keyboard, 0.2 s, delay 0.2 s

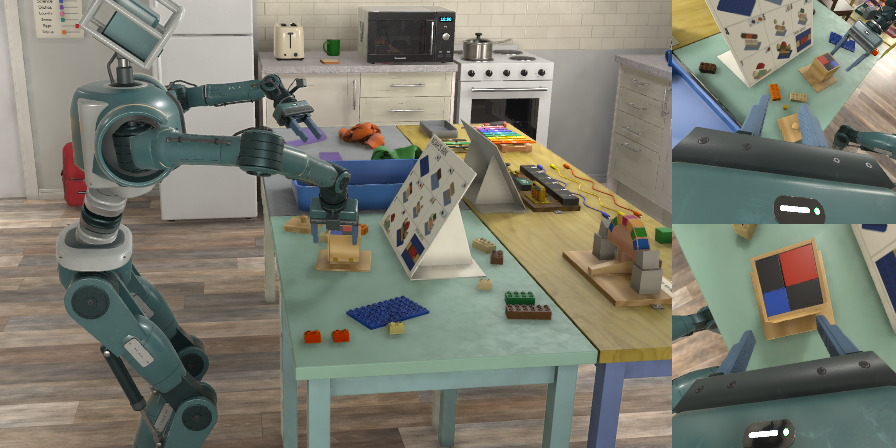R 4 713 1970, 3 88 47, 100 1 -9, 85. L -67 548 2378, 56 56 -60, -73 0 -68, 42. Base. Camera 797, 0 32 95, 100 -1 0

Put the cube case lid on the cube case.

R> a17 r8 w37 i2 e4
